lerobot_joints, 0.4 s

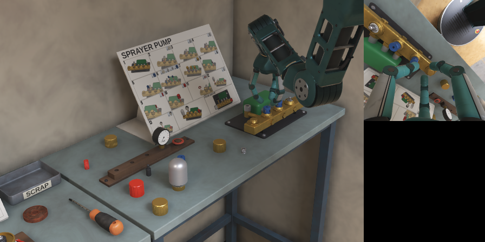R joints 20 11 103 -32 -88 -132, 434 -189 121, 0 -1 -100, -28 96 -1, 27, tips 0 -22 152, 19 11 152, -19 11 152. Torso joints 811. Base. Camera -405 896 707, 68 -59 -44, -67 -74 -3
{"j1.pos": 19.7, "j2.pos": 11.2, "j3.pos": 102.6, "j4.pos": -31.6, "j5.pos": -87.7, "j6.pos": -132.0, "grip.pos": 19, "thumb_x.pos": 0.0, "thumb_y.pos": -22.0, "thumb_z.pos": 152.3, "index_x.pos": 19.0, "index_y.pos": 11.0, "index_z.pos": 152.1, "middle_x.pos": -19.2, "middle_y.pos": 11.1, "middle_z.pos": 152.3, "t1.pos": 811.3, "forward.pos": 0.0, "left.pos": 0.0, "turn_left.pos": 0.0}

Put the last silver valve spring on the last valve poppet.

{"j1.pos": 5.9, "j2.pos": 4.3, "j3.pos": 106.7, "j4.pos": -36.3, "j5.pos": -91.8, "j6.pos": -121.4, "grip.pos": 19, "thumb_x.pos": 0.0, "thumb_y.pos": -22.1, "thumb_z.pos": 152.3, "index_x.pos": 18.3, "index_y.pos": 10.5, "index_z.pos": 152.0, "middle_x.pos": -19.2, "middle_y.pos": 11.2, "middle_z.pos": 152.3, "t1.pos": 811.3, "forward.pos": 0.0, "left.pos": 0.0, "turn_left.pos": 0.0}
